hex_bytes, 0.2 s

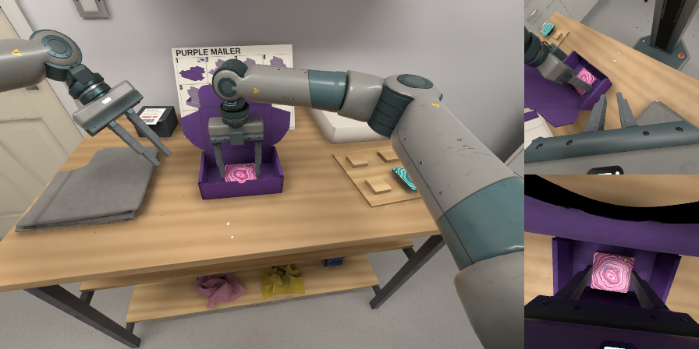R -62 431 484, 0 100 0, 99 0 12, 89. L -245 332 427, 56 81 -15, -53 22 -82, 25. Base. Camera 462, 0 67 74, 100 0 0

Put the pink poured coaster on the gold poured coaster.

80C8068018078027FF3047FC8047FE8008008007EE800800800
